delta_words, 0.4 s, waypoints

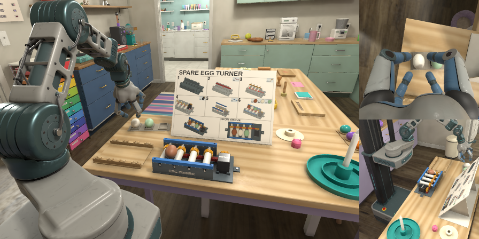R -231 395 909, 5 92 39, 66 26 -70, 58, tips 0 -38 158, 39 0 157, 0 38 158, -38 0 158. Base. Camera 493, -2 44 90, 100 4 0

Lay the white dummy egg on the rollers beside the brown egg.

R right 1 down 37 away 8 tipnear 23 tipleft 3i500500500m500500500r500500500 B500500500
